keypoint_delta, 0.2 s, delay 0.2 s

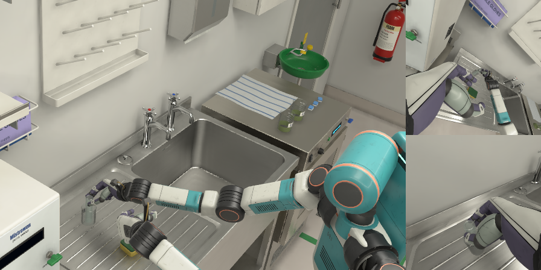R -215 1405 1614, -74 65 -18, -23 1 97, 21, tips 15 27 123, 23 63 123, 6 63 123, -7 28 64, -17 30 57. L -21 1114 1237, 38 34 86, 89 -40 -23, 52, tips 15 -14 122, 24 -81 123, 6 -81 123, -8 -31 78, -18 -32 70. Camera 1511, 8 55 83, 99 -13 0

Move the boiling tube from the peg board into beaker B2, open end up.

R500503498496501516503500486t501517495i499494499m500489495r500500498l501500501 L500500499505498500497502502t500500500i500500500r500500500l500500500
